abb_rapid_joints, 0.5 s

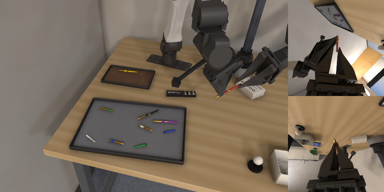R joints 35 17 87 70 55 -92, 334 -35 921, -25 53 -81, -80 -59 -14, 5. L joints 50 -24 150 -18 95 27, 292 13 942, 67 -68 -30, 55 73 -41, 15. Camera 958 11 1398, -69 -33 -64, -43 90 0
T_ROB_R: MoveAbsJ [34.7,16.5,87.4,69.6,54.8,-92.3], vmax, fine, tool0;
T_ROB_R: g_MoveTo 5.5;
T_ROB_L: MoveAbsJ [50.2,-24.1,149.7,-18.4,94.9,27.1], vmax, fine, tool0;
T_ROB_L: g_MoveTo 15.5;

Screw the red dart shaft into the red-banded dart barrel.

T_ROB_R: g_MoveTo 1.2;
T_ROB_L: MoveAbsJ [50.2,-24.1,149.7,-10.4,102.3,87.4], vmax, fine, tool0;
T_ROB_L: g_MoveTo 15.4;
